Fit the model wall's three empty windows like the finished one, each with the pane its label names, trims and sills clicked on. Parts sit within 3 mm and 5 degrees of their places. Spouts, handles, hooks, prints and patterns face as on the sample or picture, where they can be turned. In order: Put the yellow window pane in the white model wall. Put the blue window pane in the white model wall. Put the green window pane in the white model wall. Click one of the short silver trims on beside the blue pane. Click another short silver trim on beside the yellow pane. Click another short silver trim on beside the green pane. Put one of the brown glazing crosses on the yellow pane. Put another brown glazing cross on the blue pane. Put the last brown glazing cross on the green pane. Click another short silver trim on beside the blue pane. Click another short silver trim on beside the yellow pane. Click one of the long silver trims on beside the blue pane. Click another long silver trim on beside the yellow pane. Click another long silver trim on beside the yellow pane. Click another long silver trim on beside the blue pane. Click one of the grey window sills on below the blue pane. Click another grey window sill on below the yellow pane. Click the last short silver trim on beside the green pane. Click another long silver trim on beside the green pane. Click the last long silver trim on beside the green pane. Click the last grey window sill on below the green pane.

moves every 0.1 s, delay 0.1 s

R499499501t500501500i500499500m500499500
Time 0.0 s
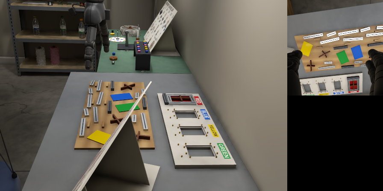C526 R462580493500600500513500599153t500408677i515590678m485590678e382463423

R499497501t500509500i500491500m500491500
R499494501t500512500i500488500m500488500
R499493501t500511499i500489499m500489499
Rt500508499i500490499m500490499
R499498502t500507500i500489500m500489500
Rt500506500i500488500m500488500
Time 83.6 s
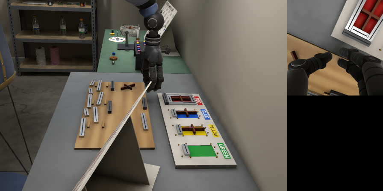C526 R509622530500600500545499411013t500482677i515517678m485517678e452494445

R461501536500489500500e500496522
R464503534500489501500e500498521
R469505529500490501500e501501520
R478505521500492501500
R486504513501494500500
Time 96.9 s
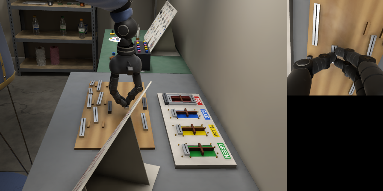C526 R491621490501600501402501481000t500491676i515508678m485508678e440501399

R552500504500503498500
R552499504499503499500
R551498504499503499500
R552499505
R552499504500502498500e515509533
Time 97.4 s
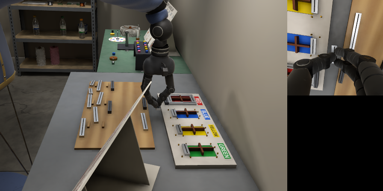C526 R520621491501600500401501486000t500491676i515508678m485508678e449504413

R552499504500503498500e515509537
R551500504500503498500
R547503504500503498500
R541505504
R529504503499502499500
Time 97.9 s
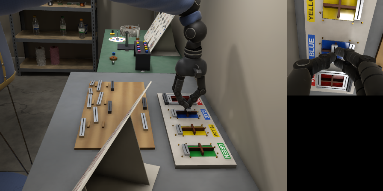C526 R548622493502600501400502491000t500491676i515508678m485508678e457510432

R517503502499502499500
R507500501
hold
hold
hold
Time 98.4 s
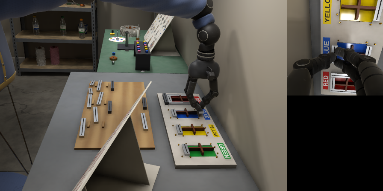C526 R557623493502600500400502493000t500491676i515508678m485508678e460514441

hold
R499501501
R499503501
R499503501
R499502501
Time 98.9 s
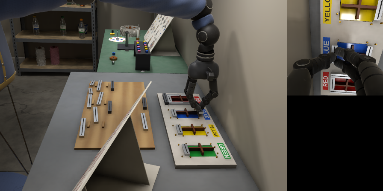C526 R557624493502600500400502493000t500491676i515508678m485508678e460514440

R498502501
R498503501
R498504501
R499504501
R499504501
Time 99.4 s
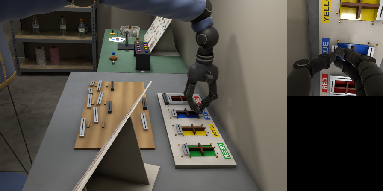C526 R557627493502600500400502493000t500491676i515508678m485508678e460515440

R499505501
R499505501
R499507501
R499509501
R499511501
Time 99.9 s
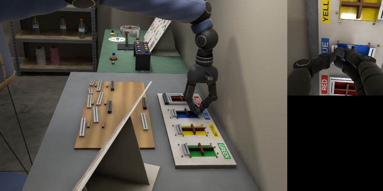C526 R557628493503600500400503493000t500491676i515508677m485508677e460516440

R499513501
R499515501
R499517501
R499519501
R500500501500500500500
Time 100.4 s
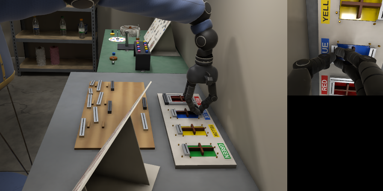C526 R557628493503600500400503494000t500491676i515508677m485508677e461517440

hold
hold
hold
hold
hold
R499499502
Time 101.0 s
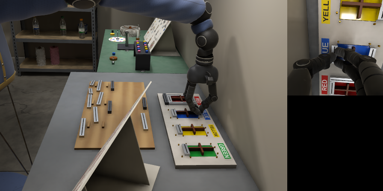C526 R557628493503600500400503494000t500491676i515508677m485508677e460516440

R499498502
R499497501
R499496501
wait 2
Rt500512494i500491496m500491496
Rt500504497i500498498m500498498
Rt500494500i500506500m500506500
R499494501t500491501i500509501m500509501
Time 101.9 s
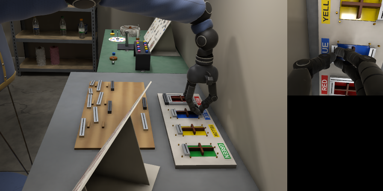C526 R557628493503600500400503493000t500491676i515508677m485508677e460516439

R499492501t500490501i500509501m500509501
R498492501t500495501
R493491503500499500500i500502500m500502500
R487489505
R475492509500499500500
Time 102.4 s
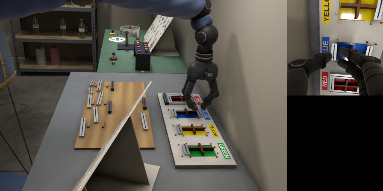C526 R556624493503600500400503493013t500481677i515517678m485517678e459514439

R464496514500498501500
R456499517500498501500
R452499518500498501500e494493482
R450499518
R450498519500498501500
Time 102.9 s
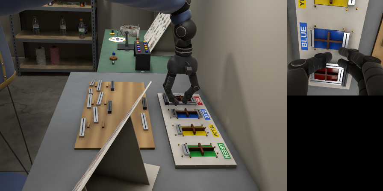C526 R537622501503600500401503490013t500482677i515517678m485517678e455508428

R450499519500498501500
R450499519500498501500
R450499519500498501500e497497494
R449499519e497496496
R449499519500498501500e499500498
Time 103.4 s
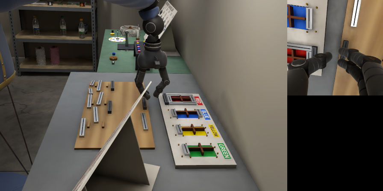C526 R510622511504600500401504486013t500482677i515517678m485517678e452505421

R450499519e500501499
R450500519500498501500e500499502
R451499520500498501500e501499505
R450499519500498502500e502500506
R450499519500498502500e503501508
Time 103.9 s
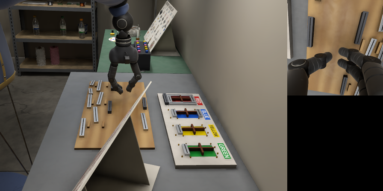C526 R483622521504600500402504483013t500482677i515517678m485517678e452503422

R450500519500498501500e503500511
R452501519e504500513
R455505518500498501500e505503514
R460509515500498501500
R471508511
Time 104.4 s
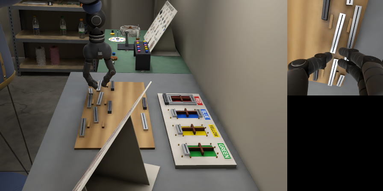C526 R457623531504600500402504480013t500482677i515517678m485517678e453502429

R483505507500499501500
R492503503
hold
R499499501
hold
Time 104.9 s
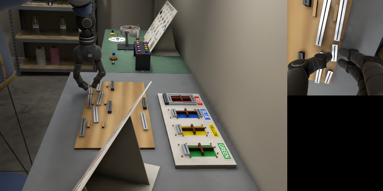C526 R448626534503600500402503478013t500482677i515517678m485517678e455504433

hold
R499502501
R499505501t500504500i500496500m500496500
R500505501t500505500i500495500m500495500
R500505502t500505500
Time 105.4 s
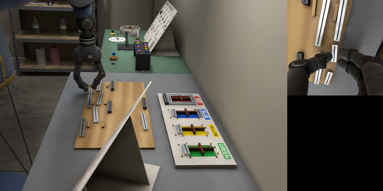C526 R448628534503600500402503478010t500483677i515515678m485515678e455505433

R499504502t500505500i500495500m500495500
R499502501t500505500i500495500m500495500
Rt500505500i500495500m500495500
Rt500503499i500497499m500498499
Rt500509496i500493497m500493497
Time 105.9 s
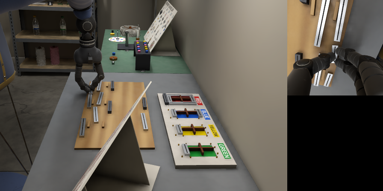C526 R448629535503600500402503478000t500490677i515510679m485509678e456507434

Rt500513494i500489496m500490496
Rt500514493i500489495m500489495
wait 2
R499498501
R499495501
R499490501
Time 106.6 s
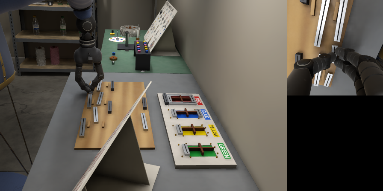C526 R448629535503600500402503478000t500491676i515508678m485508678e456507434

R500486500
R504485498
R511486494e494491488
R522488487500501500500e493493482
R532491481500502500500e493498476
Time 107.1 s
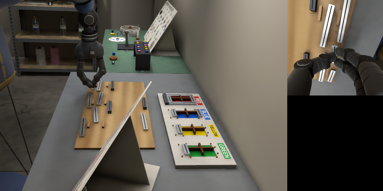C526 R452622532503600501402503478000t500491676i515508678m485508678e454502431

R539495477500502500500e493499475
R543498474500502500500e488486481
R545499473e488485484
R545498474500502499500e492495483
R544499473
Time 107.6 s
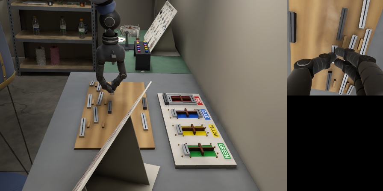C526 R475621518502600501402502482000t500491676i515508678m485508678e448497420

R545499472499502499500
R545499473499502499500
R545499474
R545499474500502499500e499503494
R545499474
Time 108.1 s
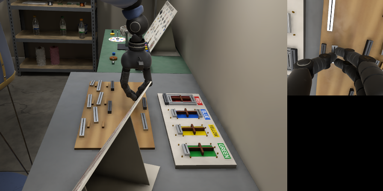C526 R500621502501600501401502485000t500491676i515508678m485508678e447499412

R544498474500502499500
R544499473499502499500
R545499473
R545499474499502499500
R545498474e506507509
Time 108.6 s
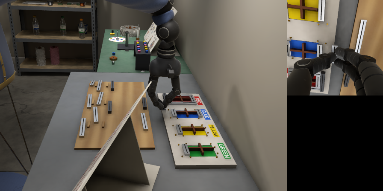C526 R524621486501600500401501488000t500491676i515508678m485508678e448502412

R545498473500502498500
R545499474e510515511
R543501474499502499500e513519516
R540503477499502499500e513518520
R535504480e512517520
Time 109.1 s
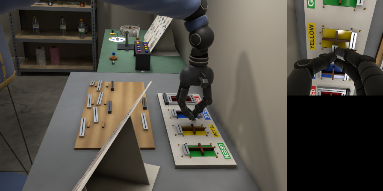C526 R549621470502600501400502492000t500491676i515508678m485508678e452507418

R525503486499501499500e509514517
R515501492e506510512
R506501498
hold
R499499501500501499500
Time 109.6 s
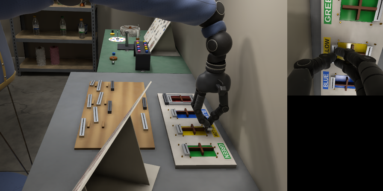C526 R559623464502600500400502493000t500491676i515508678m485508678e456512425

hold
hold
hold
R498499501
R498501501
R499502500
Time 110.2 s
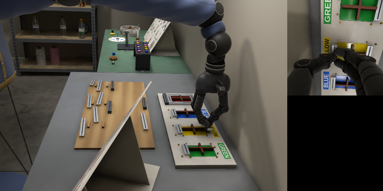C526 R559624464503600500400503494000t500491676i515508678m485508678e456512424

R499503500
R498503501
R498503501
R498503501
R498504501
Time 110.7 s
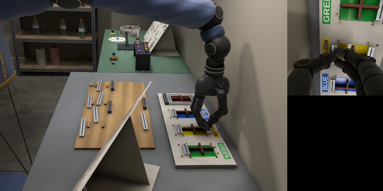C526 R559626464503600500400503494000t500491676i515508678m485508678e456514424

R499504501
R499503501
R499505501
R499507501
R499509501
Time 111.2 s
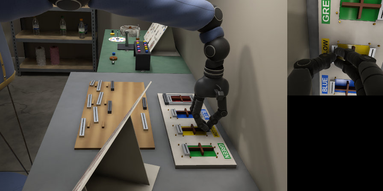C526 R559627464503600500400503494000t500491676i515508678m485508678e456515423

R499511501
R499513501
R499514501
R499516501
R499519501
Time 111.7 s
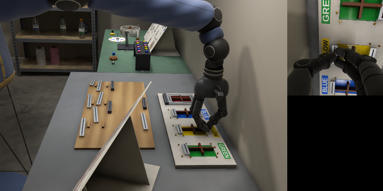C526 R559628464503600500400503494000t500491676i515509677m485509677e456515424

R499521501
R499500501
hold
R499500501
hold
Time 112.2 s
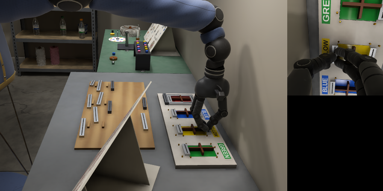C526 R559628464502600500400502494000t500492676i515509677m485509677e457515424

hold
hold
R498499501
R498497501
R498496501
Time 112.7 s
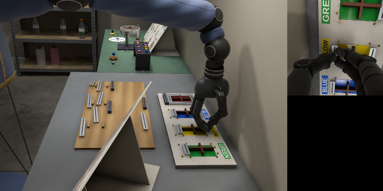C526 R559628464503600500400503494000t500491676i515508677m485508677e456515424

hold
R499495501
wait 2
R498496501t500512494i500491496m500491496
Rt500503497i500498498m500498498
Rt500494500i500506500m500506500
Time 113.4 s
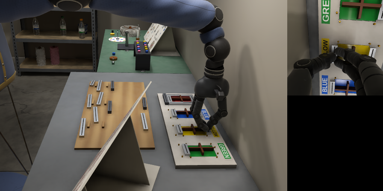C526 R559628464503600500400503494000t500491676i515508678m485508678e456515423

R499494501t500490501i500509501m500509501
R499493501
R498492501
R494490502t500498500i500502500m500502500
R488490503
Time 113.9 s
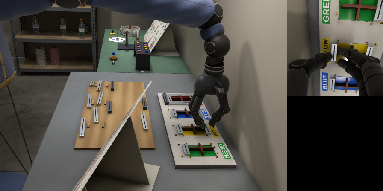C526 R558624464503600500400503494013t500482677i515517678m485517678e456513423

R476493506
R465497508500499501500
R457498510
R453498511500499501500e489493476
R451499511e488493477
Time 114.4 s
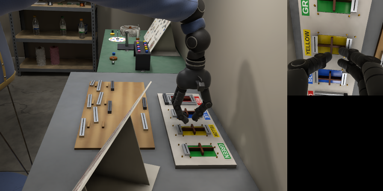C526 R542622468503600500400503493014t500481677i515517678m485517678e450508412

R451499512500499502500
R452500512
R453501511500499502500
R456505510500498502500
R461507509e495503487
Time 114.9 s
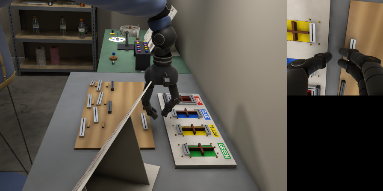C526 R516623474502600499400502491014t500481677i515517678m485517678e443505400

R472508507e497503492
R482505505
R491502503
hold
hold
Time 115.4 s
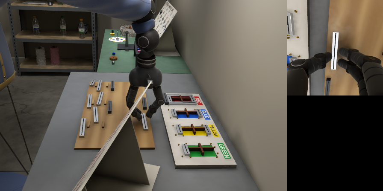C526 R505626477501600500401501490014t500481677i515517678m485517678e441505396

hold
R500502500
R500504499500499500500t500504500i500496500m500496500
R499505500t500505500i500495500m500495500
R499505501t500505500i500495500m500495500
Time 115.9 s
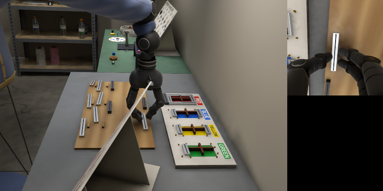C526 R505628476500600500401500489010t500483677i515516678m485516678e441506396

R499504501500500500500t500505500i500495500m500495500
Rt500505500i500495500m500495500
R499500501t500505500i500495500m500495500
R499500501t500504499i500496499m500497499
Rt500510496i500492497m500492497
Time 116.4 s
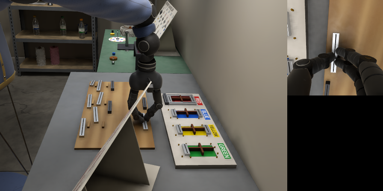C526 R505629476500600500401500489000t500489677i515510679m485509679e442507395

Rt500514493i500488495m500489495
Rt500514493i500488495m500489495
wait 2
R499498501
R499495501
R500490501
R500485501
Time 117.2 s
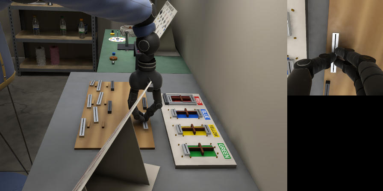C526 R505628476500600500401500489000t500491676i515508678m485508678e441507396

R501484502500496500500
R503485504500491500500
R508488507500486500500
R512491509500483500500e505492515
R515495511500483500500e507494518
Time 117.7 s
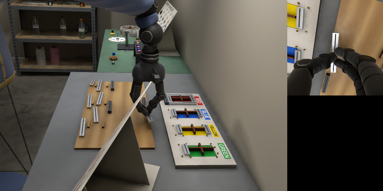C526 R508622478500600500404500473000t500491676i515508678m485508678e441503398

R516498512500483500500e508497519
R516499512500482500500
R517498512500482499500
R517499511500482499500
R516499512500482499500
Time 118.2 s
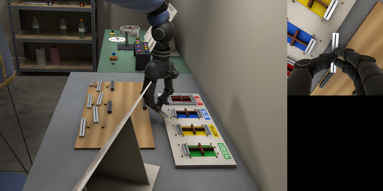C526 R518621484500600500418500443000t500491676i515508678m485508678e445500408

R516498512500482499500
R517498512500482500500
R517499512500482500500
R517499513500482499500
R516499512500482499500
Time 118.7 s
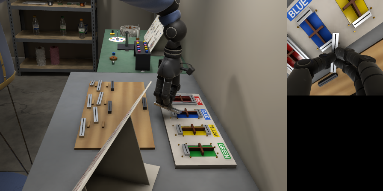C526 R528621490499600500443500418000t500491676i515508678m485508678e449499420

R516498511500482499500
R516498512500482499500
R517499512500483499500
R517499512500483499500
R516500512500482500500
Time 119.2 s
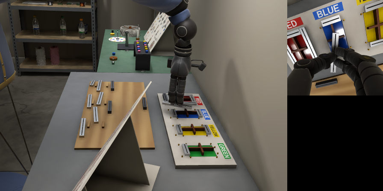C526 R537621496500600500473500404000t500491676i515508678m485508678e452498432

R515501511500482500500
R513503510500483499500e508513516
R509504507500485499500e507514509
R505504504500489499500
R502500502500495499500
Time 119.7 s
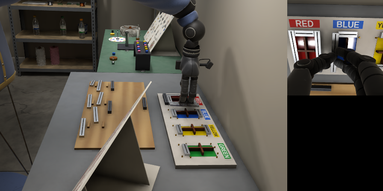C526 R545623500500600500504500400000t500491676i515508678m485508678e455501442

hold
R499498501500500500500
hold
R499499501
hold
R499500501
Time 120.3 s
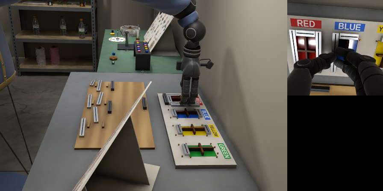C526 R545623500500600500507500400000t500491676i515508678m485508678e456501443

R499502501
R499503501
R499502501
R499502500
R499503500
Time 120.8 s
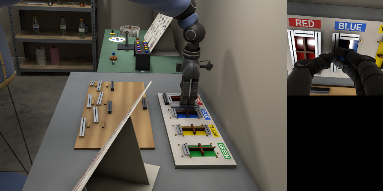C526 R545625500500600500507500400000t500491676i515508678m485508678e456502443

R499504500
R499504501
R499504501
R499504501
R499505501
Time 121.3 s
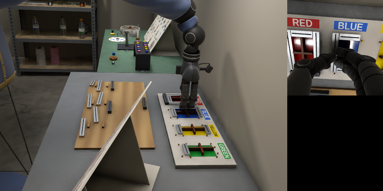C526 R545627500500600500507500400000t500491676i515508678m485508678e456503442

R499507501
R499509501
R499512501
R499514501
R499515501
